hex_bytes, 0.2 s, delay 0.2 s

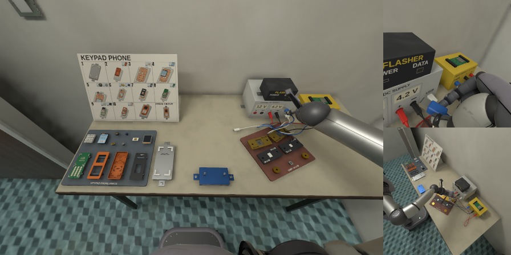R 391 450 424, -18 84 51, 92 -4 39, 4, tips 13 27 104, 13 50 105, 6 38 53, -8 36 47. Base. Camera 586, 0 79 61, 100 0 0

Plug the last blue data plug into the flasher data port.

83F85781B7107EB975FEE800800800800800800800800800800800800800800800
